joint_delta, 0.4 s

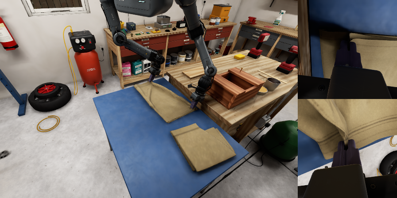R joints 1 -8 -136 61 4 -88 69, -116 21 42, 34 -19 -92, 81 -44 39, 5. L joints -47 5 40 81 -46 -27 63, -14 456 35, 15 -8 -99, 87 -47 17, 3. Torso joints 699. Base. Camera 797 544 747, -65 -38 -66, -53 85 4

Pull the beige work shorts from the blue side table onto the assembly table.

R501504501507501511500495 L496500495505516479498497 B500500500
